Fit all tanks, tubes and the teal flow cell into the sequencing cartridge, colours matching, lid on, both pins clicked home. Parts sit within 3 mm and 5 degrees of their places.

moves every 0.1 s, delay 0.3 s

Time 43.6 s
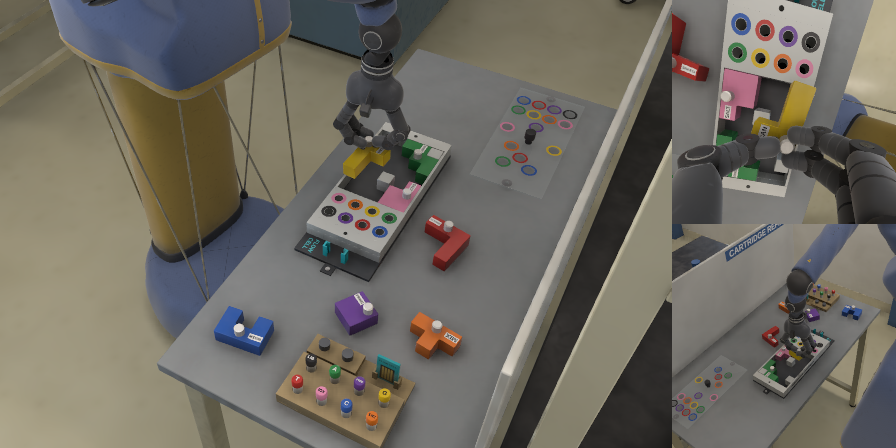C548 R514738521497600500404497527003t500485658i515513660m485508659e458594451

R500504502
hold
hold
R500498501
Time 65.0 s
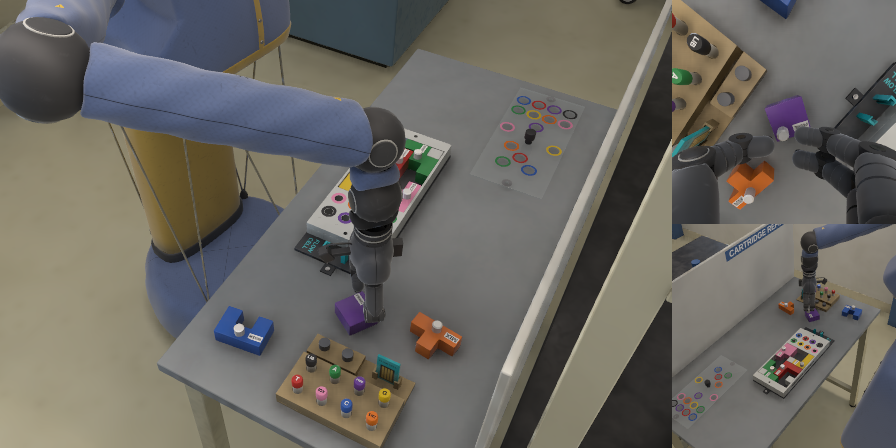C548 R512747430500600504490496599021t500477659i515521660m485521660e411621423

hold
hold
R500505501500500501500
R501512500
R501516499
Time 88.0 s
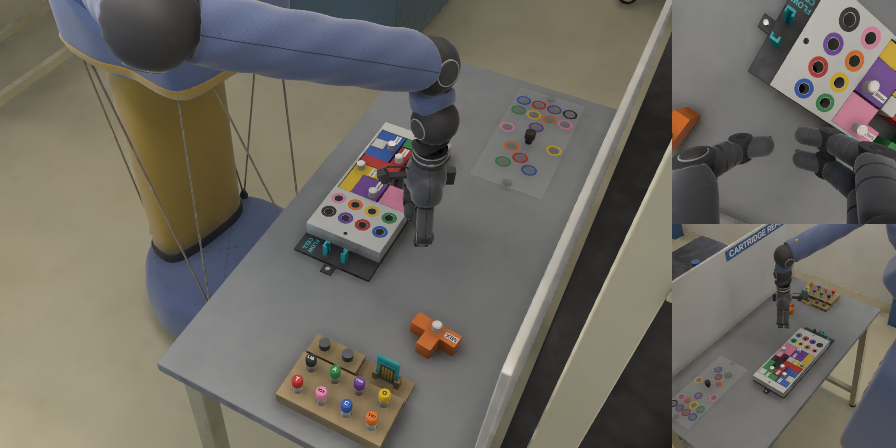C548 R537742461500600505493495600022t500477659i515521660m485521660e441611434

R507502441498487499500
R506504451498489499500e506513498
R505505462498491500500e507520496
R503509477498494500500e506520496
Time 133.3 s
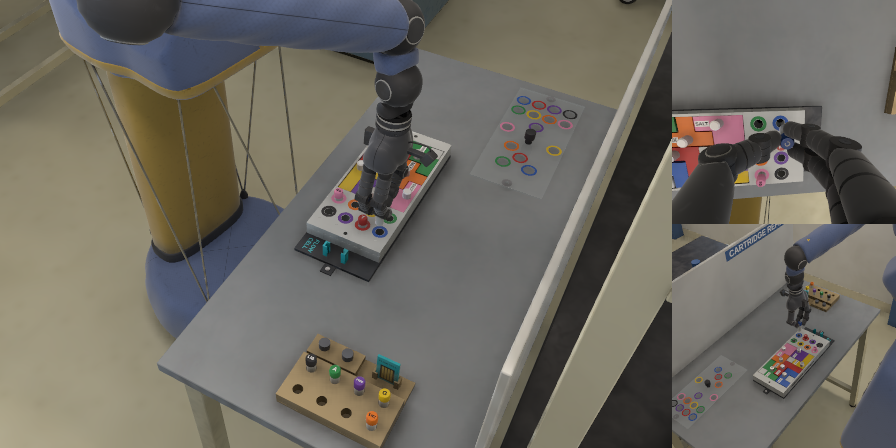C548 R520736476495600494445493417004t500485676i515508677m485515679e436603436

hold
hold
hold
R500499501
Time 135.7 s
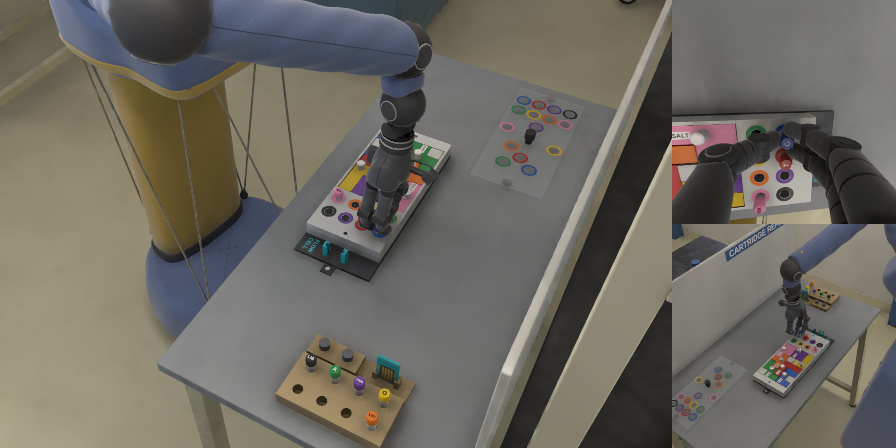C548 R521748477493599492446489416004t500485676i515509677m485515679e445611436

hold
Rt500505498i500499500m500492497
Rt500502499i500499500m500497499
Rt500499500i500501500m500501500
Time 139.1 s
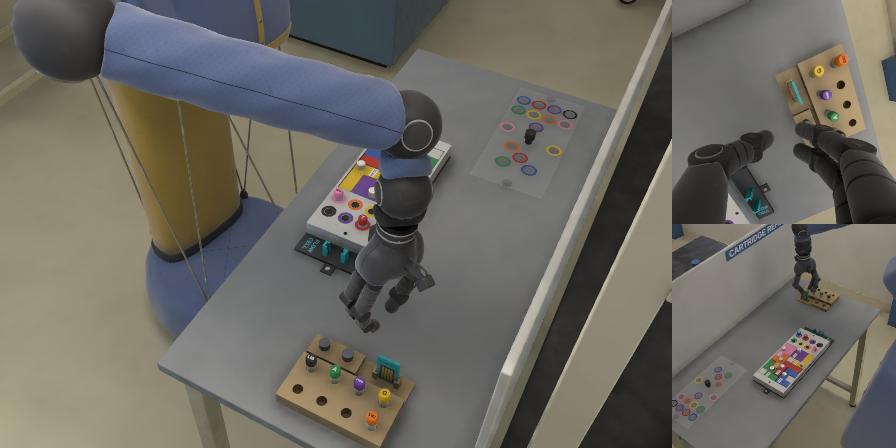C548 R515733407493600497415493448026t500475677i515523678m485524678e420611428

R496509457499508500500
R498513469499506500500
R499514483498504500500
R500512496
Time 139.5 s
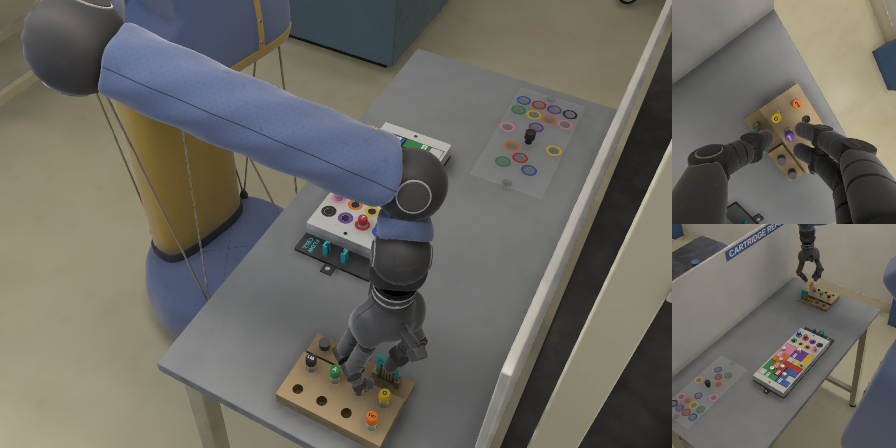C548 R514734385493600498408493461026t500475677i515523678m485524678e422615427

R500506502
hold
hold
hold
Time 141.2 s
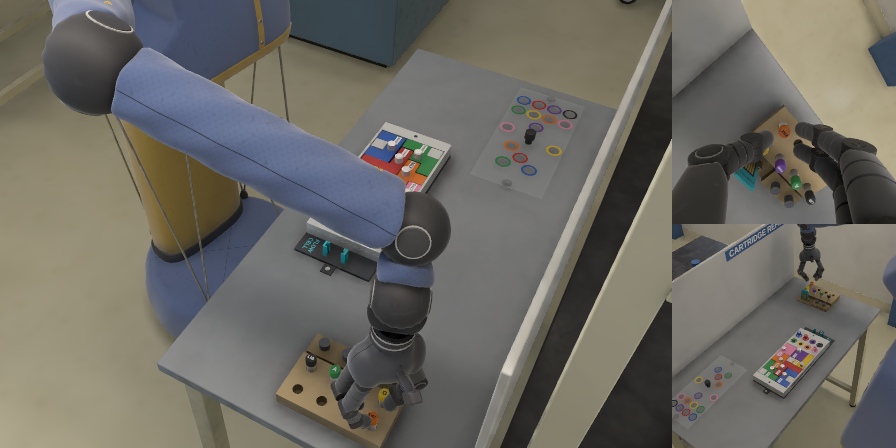C548 R513741376493600497406493467026t500475677i515523678m485524678e425620426

R500507502t500500501i500499500m500500501
Rt500504499i500497499m500497499
Rt500498502i500501501m500500501
Rt500498501
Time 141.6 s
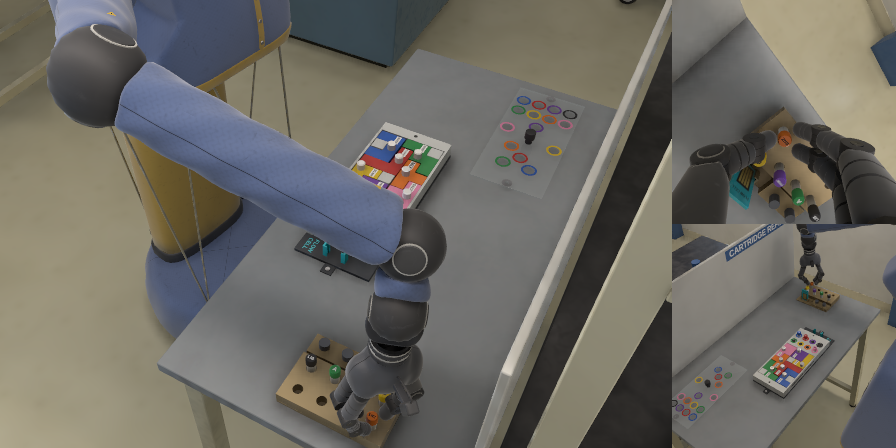C548 R513749376494600498406493466017t500480675i515519677m485520677e425625425

hold
hold
hold
R499498501
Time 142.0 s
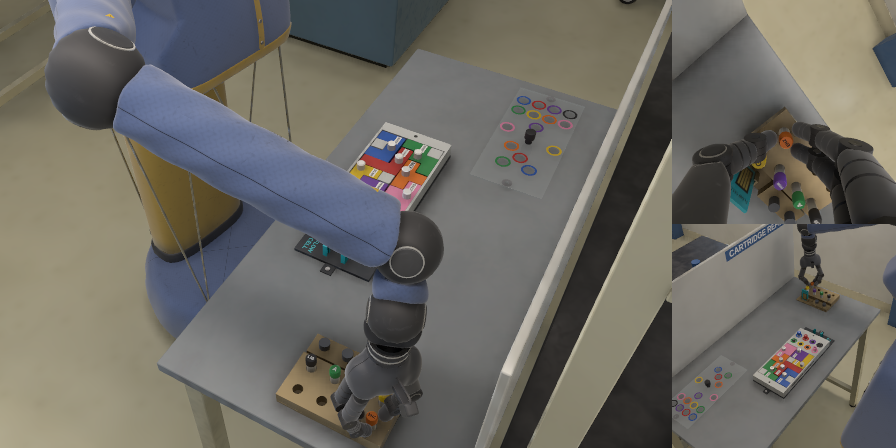C548 R513749376494600498406493466019t500479677i515520678m485520678e425625425

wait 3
Rt500505500i500495500m500495500
hold
Rt500505500i500494500m500494500
Rt500505500i500494500m500494500
Rt500501500i500494500m500499500
Ri500494499m500500499
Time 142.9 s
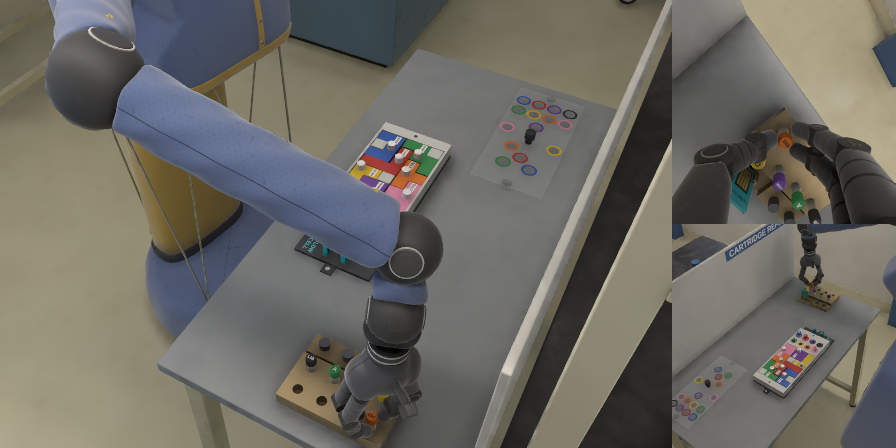C548 R513749376494600498406493466012t500482677i515516678m485517678e425625425

Rt500500499i500494499
Rt500507498i500497499m500493498
Rt500511496i500496498m500491497
Rt500512496m500491498
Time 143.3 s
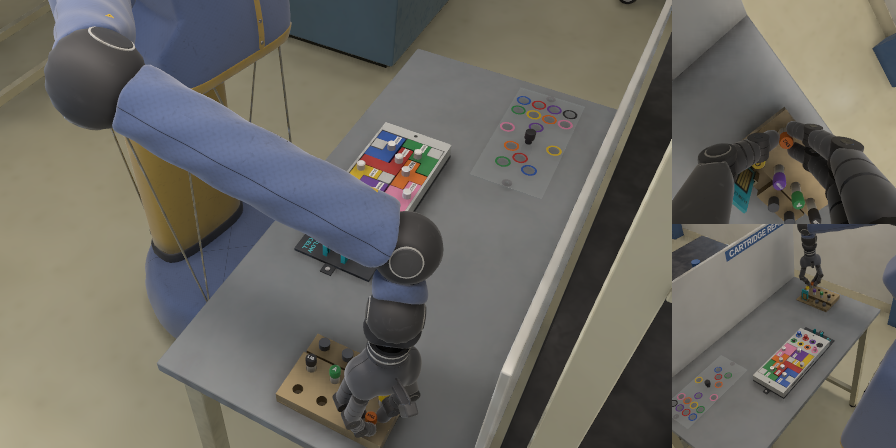C548 R513749376494600498406493466009t500483677i515511679m485516679e425625425

R500491502t500510496i500496498m500491497
R500480502e504492503
R500470501e504487504
R500465502m500490496e503487504
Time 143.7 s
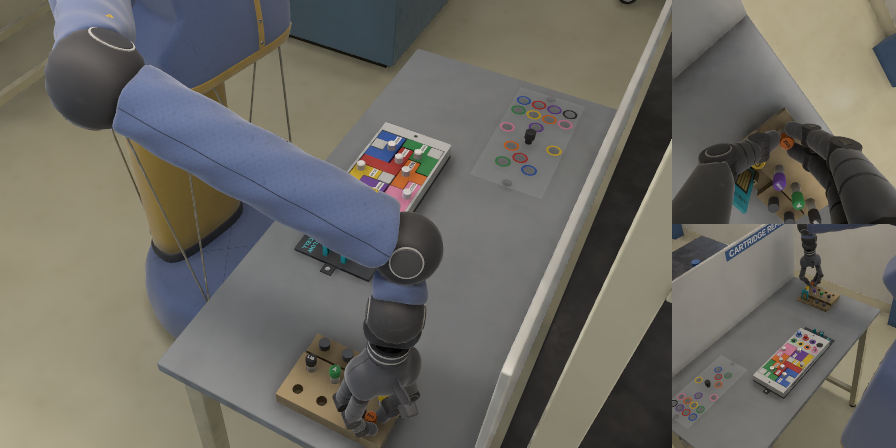C548 R513749376494600498406493466005t500485677i515510678m485515679e425624425

R500464503e503485505
R499467504i500495497m500489496
R500471514500497500500t500510496
R499478532501493500500i500495498
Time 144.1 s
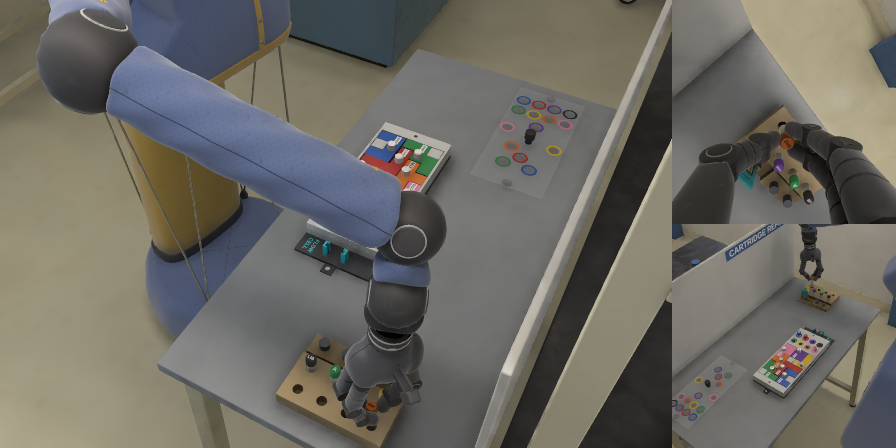C548 R513737376494600497406494466005t500485677i515510678m485515679e423616427

R498484547501490500500
R497490557500488500500t500511495i500495498m500488496
R498495564500487501500t500512495i500494498
R498497569501485500500
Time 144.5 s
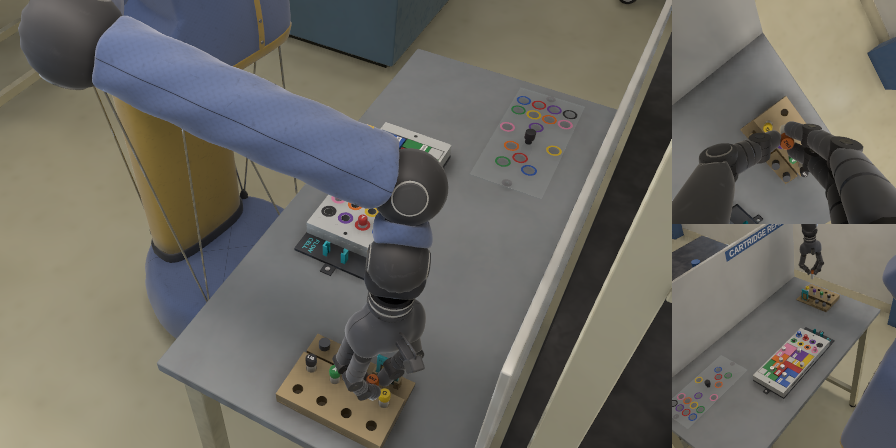C548 R512726385495600497409494460005t500485677i515510677m485515679e417609428

R498499571501484500500m500487495e493492502
R498499571501485500500
R498499573501485501500
R498499573501484500500
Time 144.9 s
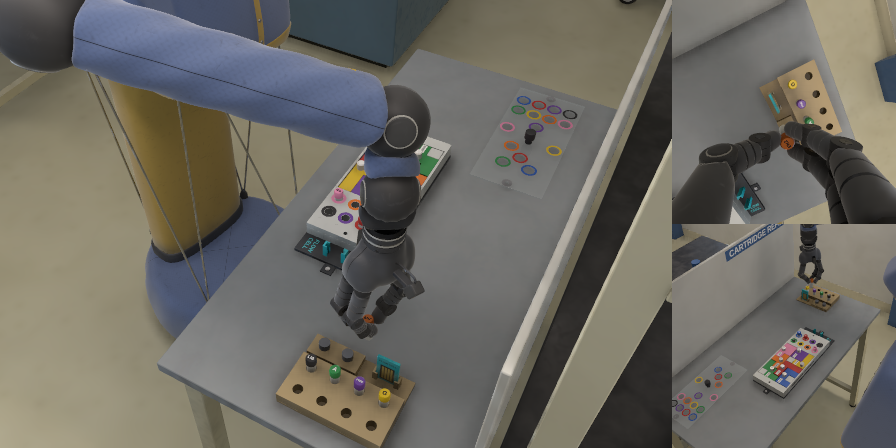C548 R511725408495600496417494444004t500485676i515509677m485515679e412606428

R498499572501484500500e509494504
R498499571501485500500e514492506
R498499571501485501500e518493507
R498500571501485501500e523495508
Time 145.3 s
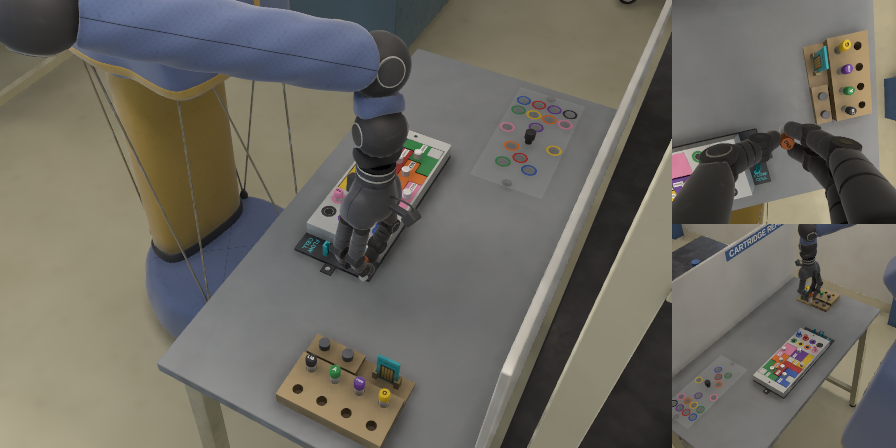C548 R510725442497600494435493425004t500485677i515509677m485515679e413601430

R498502568501485500500e524496508
R498504562502486500500e526497509
R498508555502488501500
R499512546501490501500
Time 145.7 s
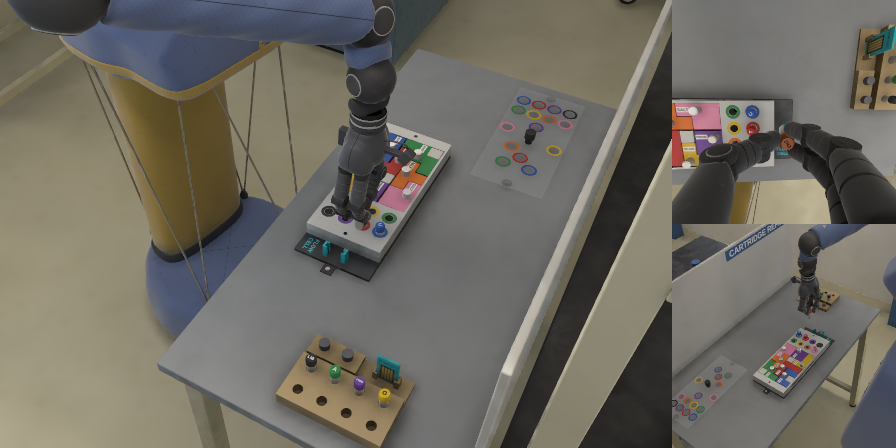C548 R509725472498600493453492412004t500485677i515509677m485515679e423596435

R500518532501493500500
R500523516
R499524505
R500518501
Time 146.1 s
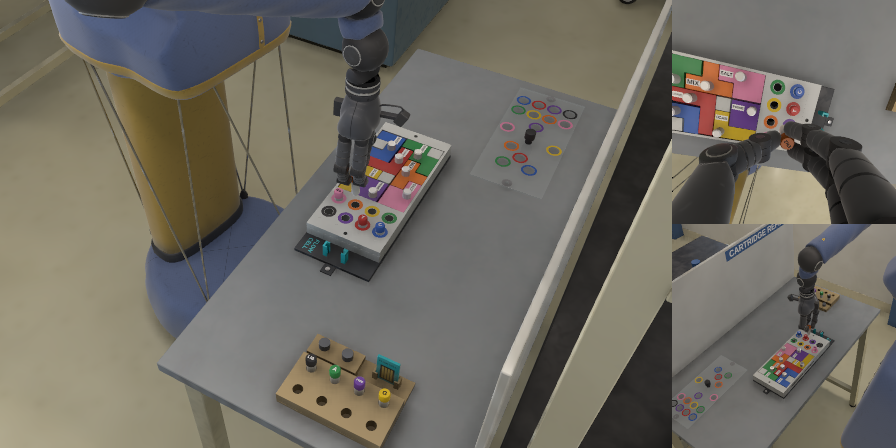C548 R508729493498600493469493405004t500485677i515509677m485515679e435597438

R500511501
R500504502
hold
hold
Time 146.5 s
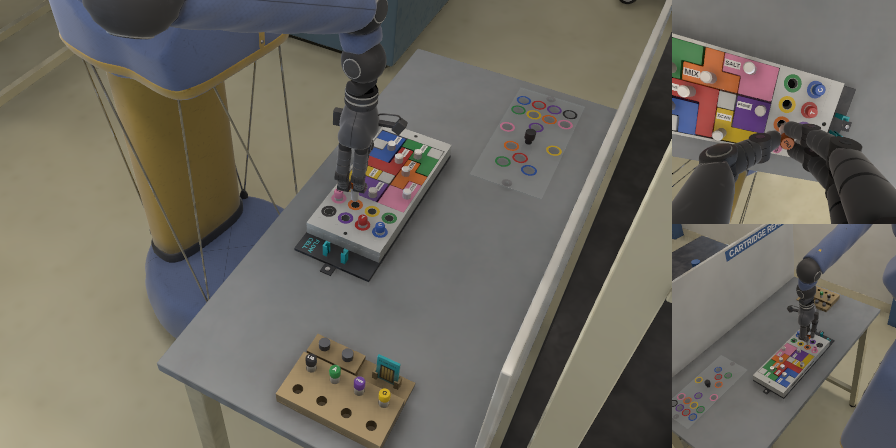C548 R508738495498600494470493405004t500485677i515509677m485515679e438602437

hold
hold
hold
hold
R501500503498500501500e507497504
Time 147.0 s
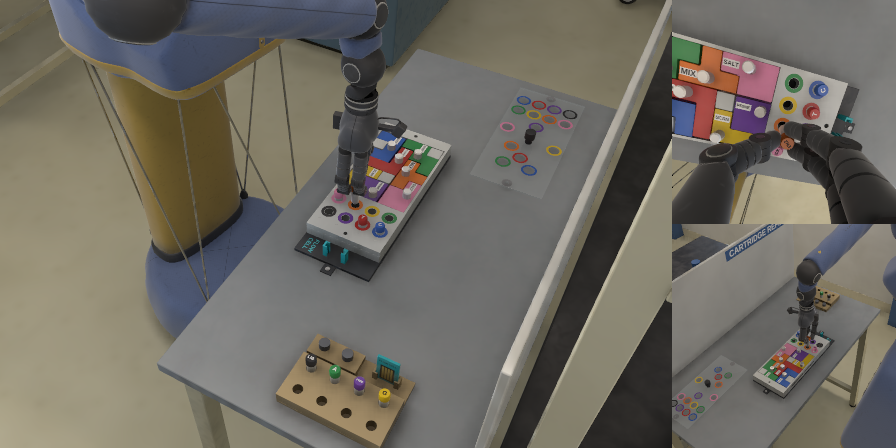C548 R508739495498600494470494405004t500485677i515509677m485515679e439603437

R502502504497500502500
R503504504498500503500
R502505503498500502500
R500506501499500501500
R499506501
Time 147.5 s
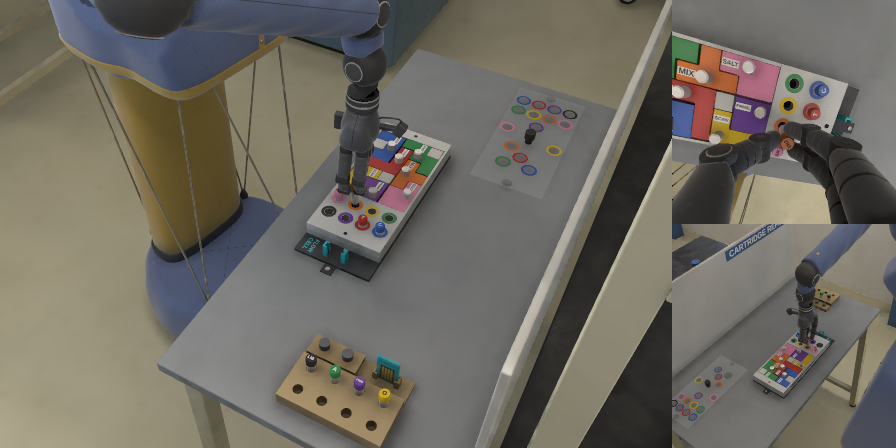C548 R509740495496600492470491405004t500485677i515509677m485515679e443602439

hold
hold
hold
R500506502
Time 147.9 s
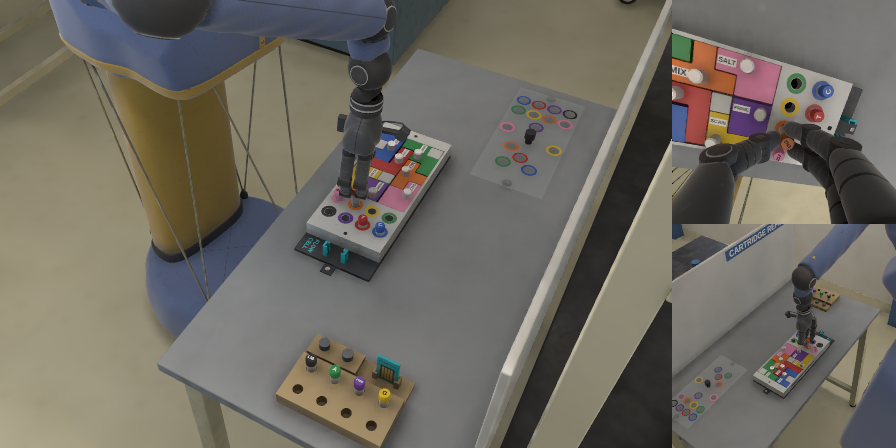C548 R509743496495599491470490405004t500485677i515509677m485515679e445604439

R500514501
R500515501i500496498m500486494
R500510501
R500505502
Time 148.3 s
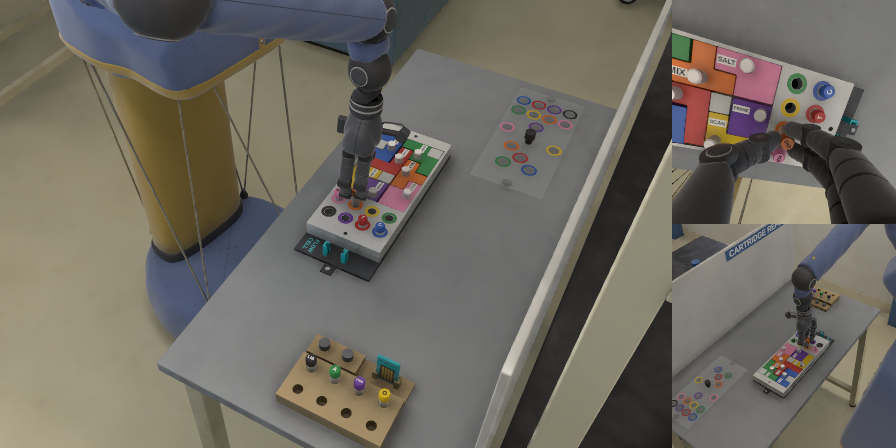C548 R509744496495599491470490405004t500485677i515509677m485515679e446605439

hold
hold
hold
Rt500505498i500498499m500493498
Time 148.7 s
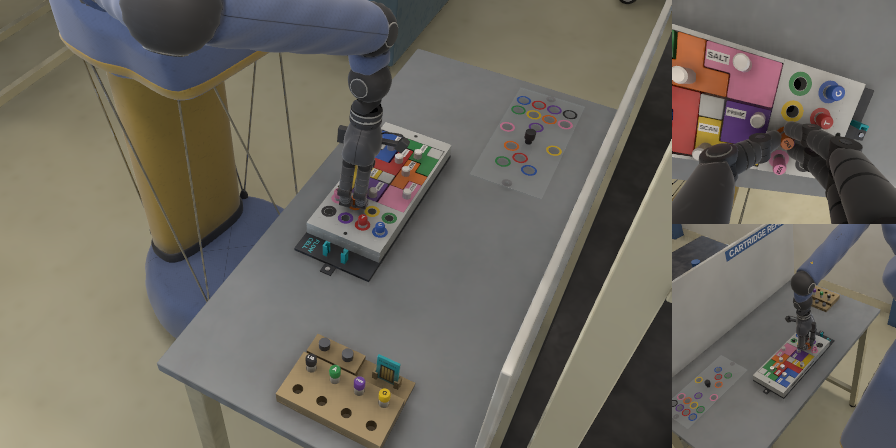C548 R509749495495599491470490405004t500486676i515509677m485515678e448608439

Rt500500501i500499500m500499500
Rt500498500i500501500m500501500
Rt500497500i500503500m500502500
R500500502t500495500i500504500m500503499
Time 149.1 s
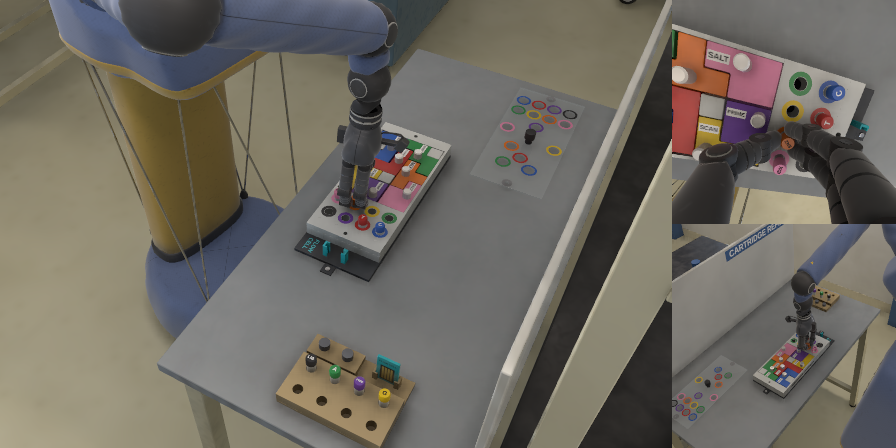C548 R509749495495599491470490405004t500486676i515510677m485516679e448608438

Rt500490500i500511500m500507499
Rt500488501i500513500m500507499
R499499502t500488501m500505499
Rt500489502i500505501m500501500
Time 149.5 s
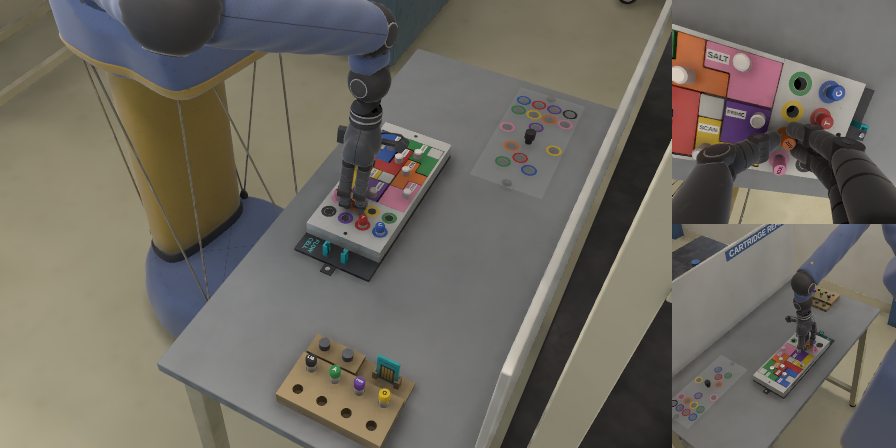C548 R509749495495599491470490405012t500483675i515514678m485520679e448609438

Ri500501501m500499500
Rm500498500
R500499502t500496502i500499500
Rt500497502
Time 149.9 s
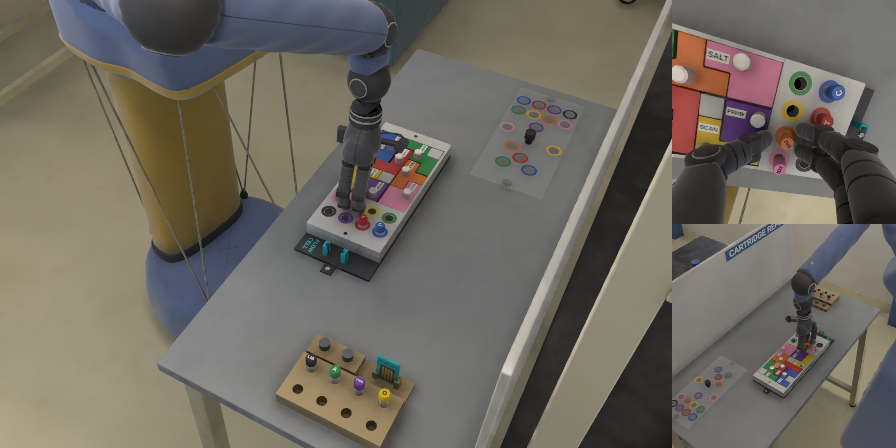C548 R509749495495599491470490405028t500473676i515524678m485524678e448608438

hold
R500493502t500499501
R500483502e495488503
R500474500t500502500
R499470498t500504499
R498473487500502500500
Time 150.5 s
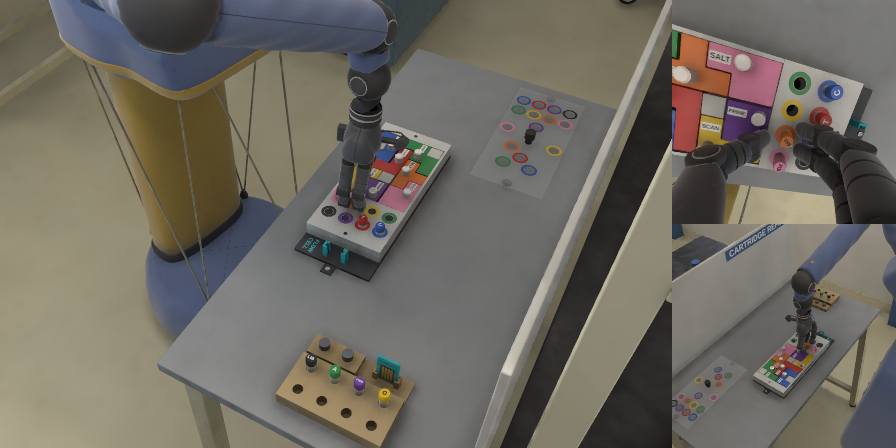C548 R509747496495599491470490405030t500471677i515524678m485523678e447608438

R496479469500504500500
R495486454500505500500e462497487
R493492446500507500500e460502485
R493495440500507499500e460506485
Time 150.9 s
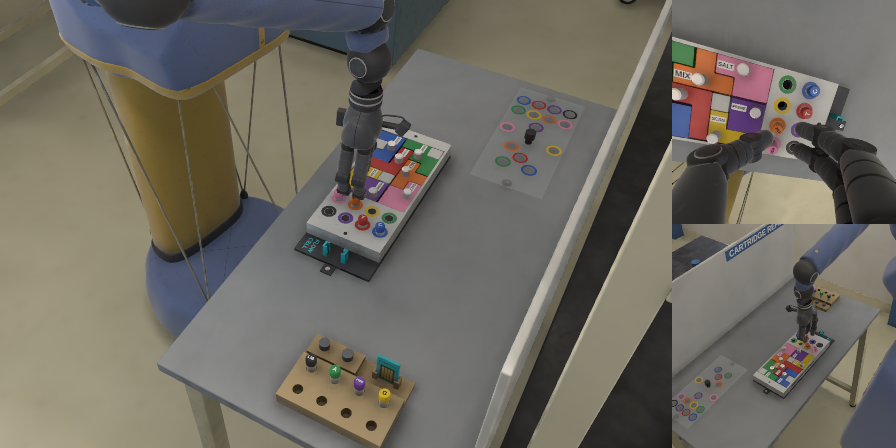C548 R509736491495599491468490406026t500475677i515524678m485523678e441600439

R493497437500507499500
R493498437499508499500
R492499437499508500500
R492499437499508500500e474509492
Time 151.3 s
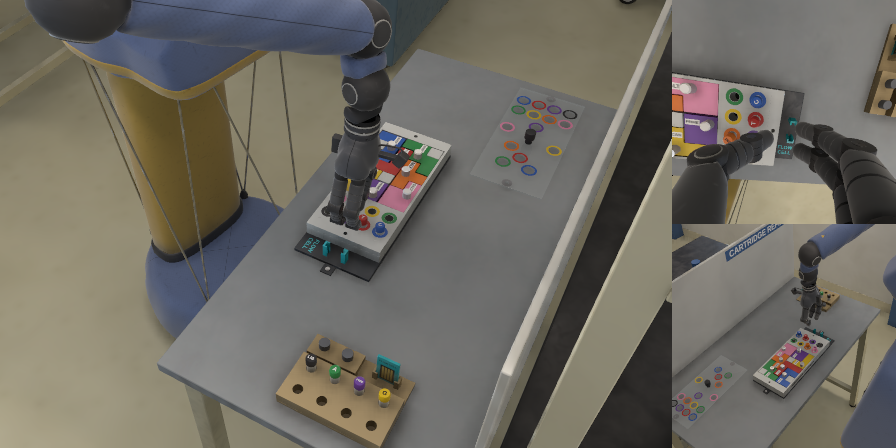C548 R506733463495600493458492410026t500475677i515524678m485523678e419601431

R492499437499508499500e477508494
R493498437499507499500e481508494
R493498437499507499500e485510494
R493500441499507499500e491510495
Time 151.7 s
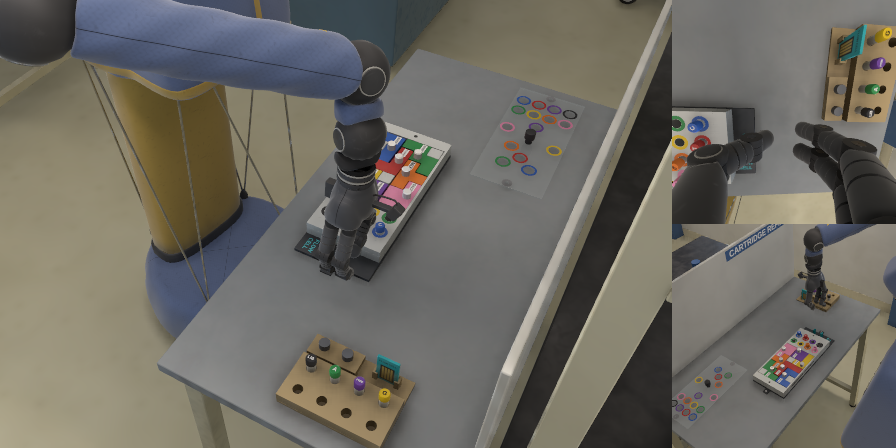C548 R503733439495600494449492415026t500475677i515524678m485523678e410604428

R494503446499507499500e496511496
R496507453499506500500
R496512464499504500500
R498513477
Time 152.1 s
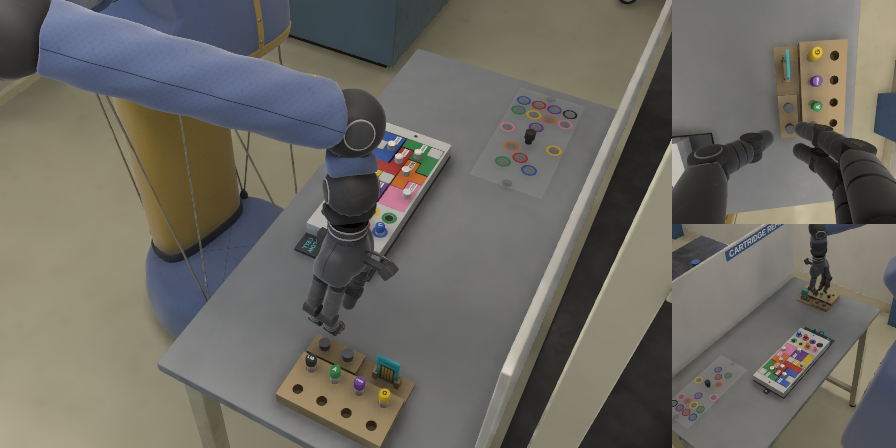C548 R499734409496600495439493421026t500475677i515524678m485523678e402608425

R499512491498501499500
R500509500
R500503502
hold
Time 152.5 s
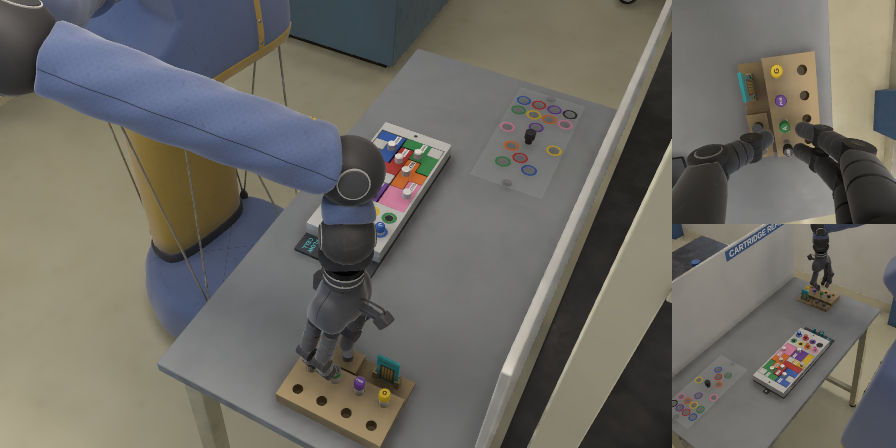C548 R498740397496600495436493424026t500475677i515524678m485523678e403613424

R500498502500500500500
hold
R500499501
hold
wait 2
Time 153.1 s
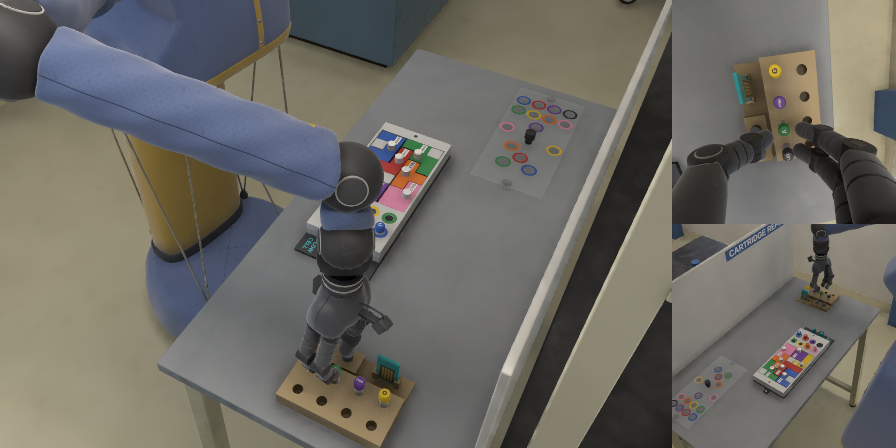C548 R498741397496600495435493424026t500475677i515524678m485523678e403614424

hold
R500508501t500501500i500498500m500499500e503513496
R501517501t500505499i500495499m500496499e503523493
R500519501t500502500i500498500m500499500e503524493
R500514501t500506498i500495498m500496499
R500506502t500501500i500499500m500499500
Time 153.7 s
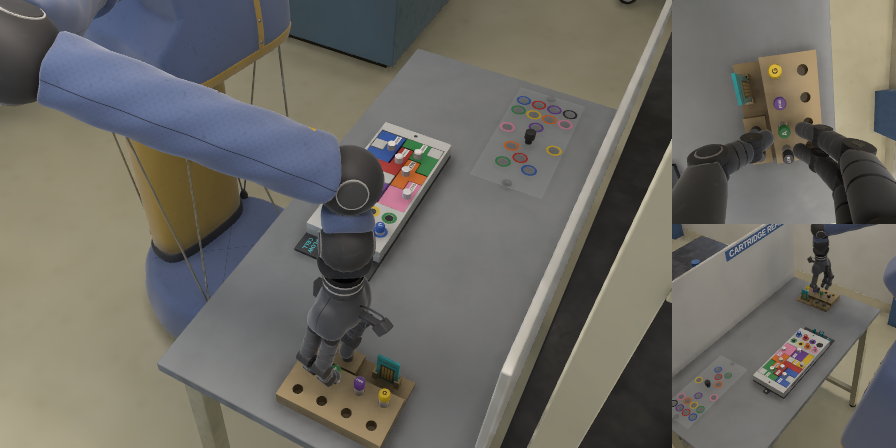C548 R498745397496600495435493424023t500476676i515522678m485522678e403618422

Rt500505498i500495499m500496499
R500498502t500499500i500500501m500500501
Rt500498501i500501501
hold
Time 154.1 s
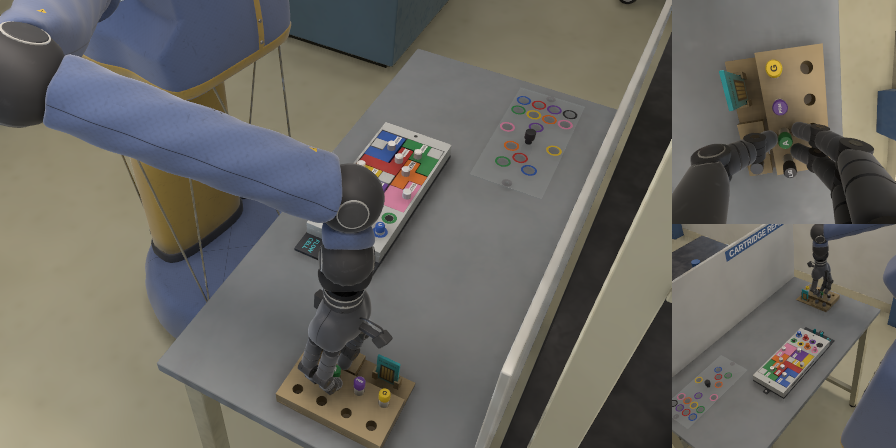C548 R498749397496600495435493424017t500480676i515519677m485520677e403621422

hold
Rt500504501i500495500m500495500
hold
Rt500505500i500494500m500494500
Rt500506500i500495500m500494500
Rt500501500i500495500m500498500
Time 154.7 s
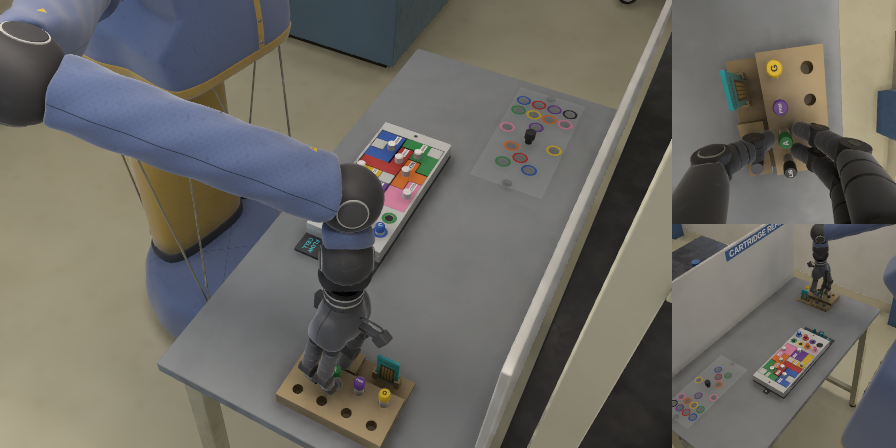C548 R498749397496600495435493424015t500480677i515518678m485518678e403621422

Rt500501499i500499499
Rt500505497i500496498m500495498
Rt500510496i500494497m500492497
hold
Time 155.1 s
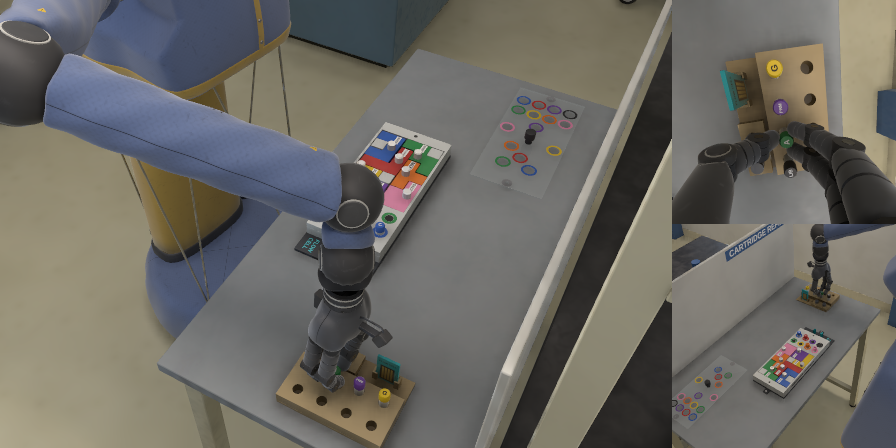C548 R498749397496600495435493424008t500483678i515513679m485515679e403621422

hold
R500492502
R500481502
R499472501
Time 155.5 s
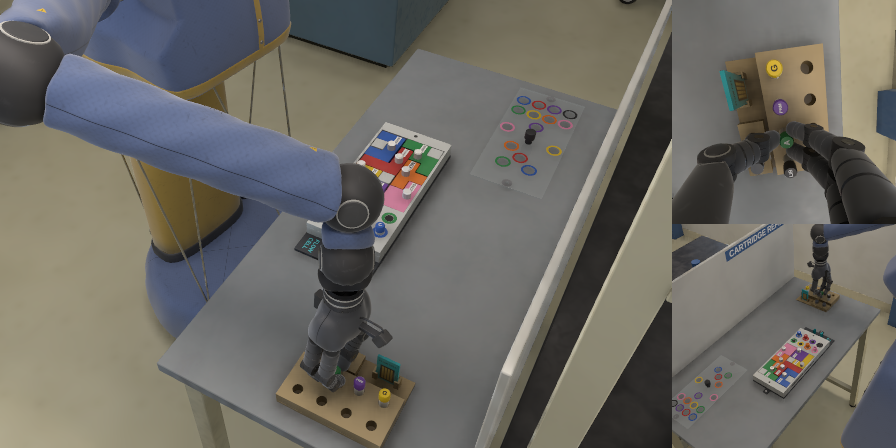C548 R498749397496600495435493424006t500484676i515512678m485514678e403621422

R500467501
R501467503500501501500
R502469507500502501500
R505474518500505500500m500492497
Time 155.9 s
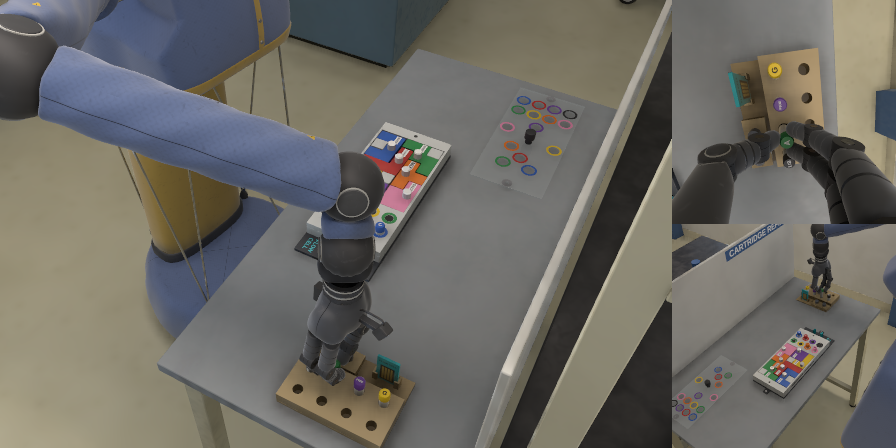C548 R498741397496600495435493424006t500485676i515512678m485514678e401617423

R510481532500510500500e507491504
R514487545500515500500e513494503
R518492554500518500500t500509497i500494498e517498502
R518496559501520500500t500510496i500493497m500491496e519500502
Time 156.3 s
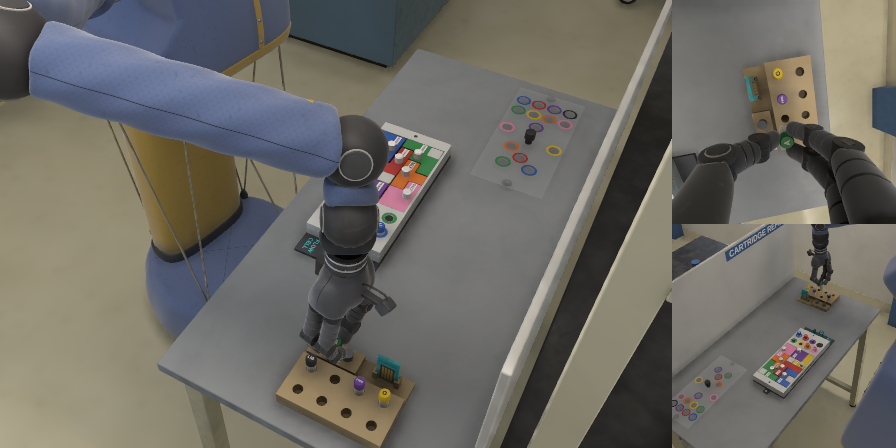C548 R500730402496600495431493428006t500485676i515512678m485514678e401611424

R519498562501521500500t500511496i500492497m500490496e525490507
R520499564501522500500t500511495e529488509
R521498565501522500500i500493497e530494508
R520499564501521500500e530502506
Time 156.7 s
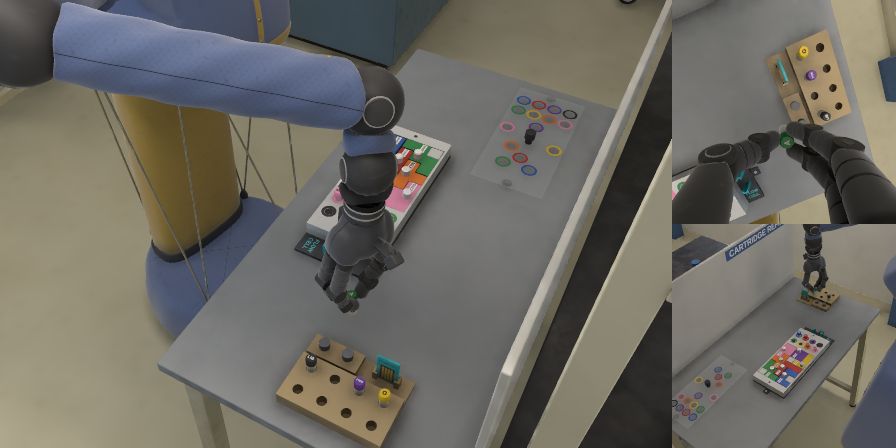C548 R507727425495600496414493450005t500485676i515512678m485514678e410608427

R520499564501521500500e532502507
R519501562501521500500e535490513
R519502559501520500500e535489515
R517503554501518500500e532499511
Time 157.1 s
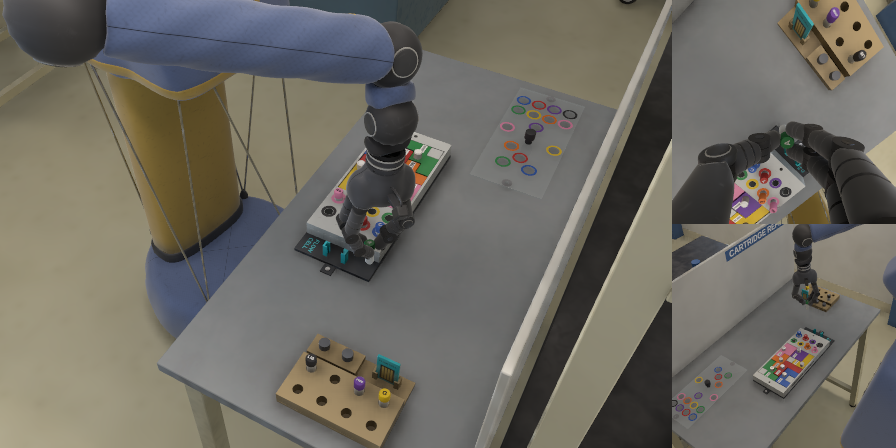C548 R516727452494600498402493480005t500485676i515511677m485514678e423605431

R515507548501516500500
R512512535501512500500
R507519523501508500500
R503520512t500509496i500495498m500491496
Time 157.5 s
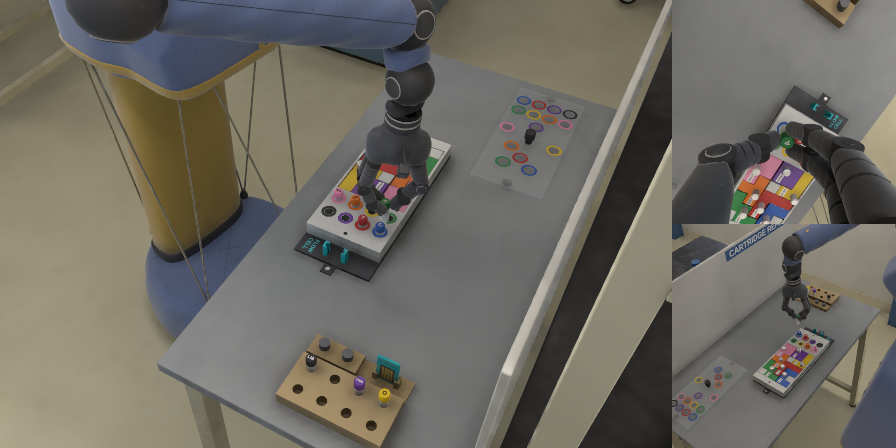C548 R522728474493600499400493505005t500485676i515511677m485514678e435602436

R500516505500501500500t500507497i500497499m500492497
R500510502
R500503502
hold
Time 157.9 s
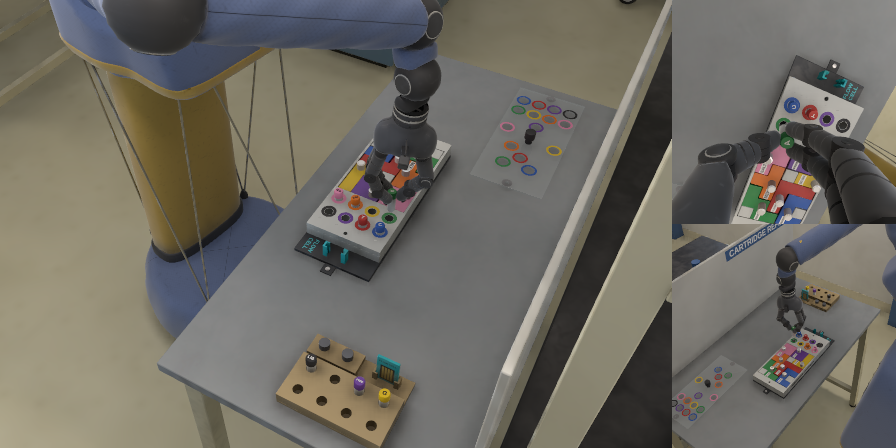C548 R526737484493600501402493518005t500485676i515511677m485514678e444609437

R500498501500500499500
R500499501
hold
hold
